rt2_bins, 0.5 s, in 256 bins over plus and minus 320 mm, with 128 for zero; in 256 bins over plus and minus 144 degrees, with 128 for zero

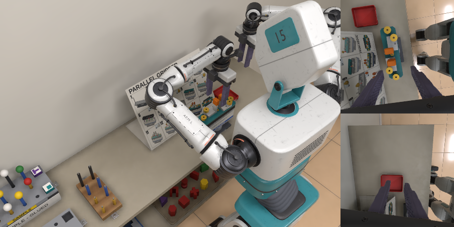R 470 -271 1060, 0 1 -100, -100 8 0, 35. L 357 6 1081, 0 -1 -100, -100 -6 0, 70. Base. Camera -320 747 2070, 54 -40 -74, -60 -80 0

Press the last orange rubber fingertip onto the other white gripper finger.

0 128 128 128 128 128 128 184 109 169 134 128 128 129 115 128 128 128
